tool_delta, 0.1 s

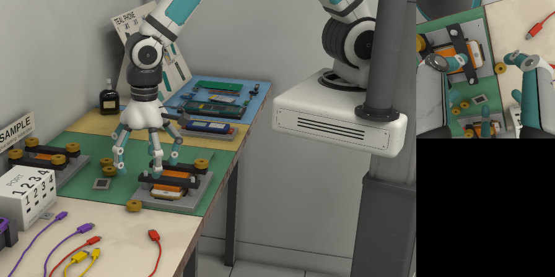R -126 550 1220, 0 100 0, -99 0 -17, 109, tips 0 -62 147, 59 -19 147, 37 51 147, -37 51 146, -59 -20 147. Base. Camera 654, 1 37 93, 100 -3 0

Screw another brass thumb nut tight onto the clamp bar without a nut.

R512525500500500446501t500500500i500500500m500500500r500501500l500500500 B500500500
